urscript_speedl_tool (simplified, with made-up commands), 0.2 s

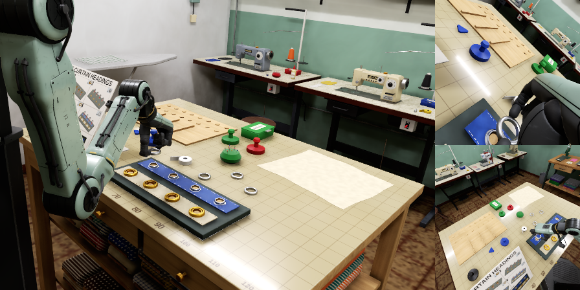R -169 522 1181, 0 100 0, 45 0 89, 22, tips 22 28 129, 23 84 130, 8 53 78, -14 51 69. Base. Camera 595, 3 37 93, 100 -7 0

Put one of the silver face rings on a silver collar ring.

speedl(in_tool([0.003, -0.006, 0.084, 0.00, 0.00, 0.00]), a=5)
rq_move(240)
set_thumb([0.005, 0.004, -0.001])
set_index([0.000, 0.000, 0.000])
set_middle([0.000, 0.002, 0.012])
set_ring([0.000, 0.000, 0.014])
set_base([0.000, 0.000, 0.00])
